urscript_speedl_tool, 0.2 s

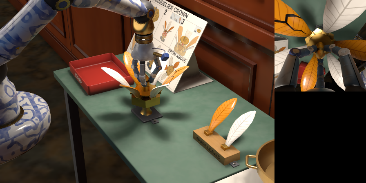R 0 754 1407, 0 100 0, -95 0 -32, 23, tips 0 -19 146, 17 9 146, -16 10 145. Base. Camera 1694, -2 49 87, 100 4 0

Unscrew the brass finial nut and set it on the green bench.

speedl(in_tool([0.000, 0.000, -0.012, -0.01, 0.01, -0.80]), a=5)
rq_move(241)
set_thumb([0.000, 0.000, 0.000])
set_index([0.000, 0.000, 0.000])
set_middle([0.000, 0.000, 0.000])
set_base([0.000, 0.000, 0.00])
